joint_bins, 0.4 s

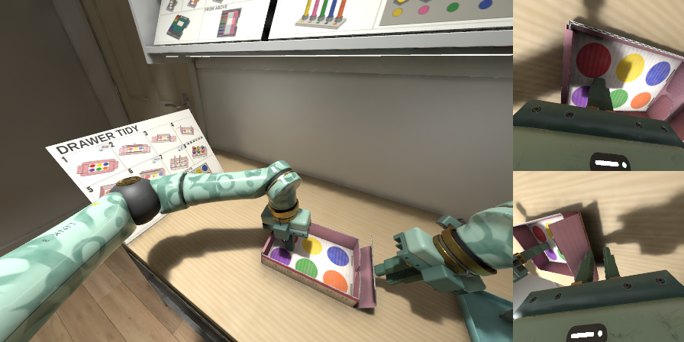R joints 91 69 -77 126 -109 81 45, 459 -216 854, 10 41 -91, -22 -88 -42, 18. L joints 94 16 -83 93 -127 99 32, 512 -14 814, -3 -21 -98, -22 -95 21, 0. Torso joints 187. Base. Camera 223 18 1238, 82 17 -55, 21 -98 0

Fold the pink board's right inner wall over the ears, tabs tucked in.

130 120 129 128 124 131 135 93 128 128 128 128 128 128 128 0 128 128 128 128
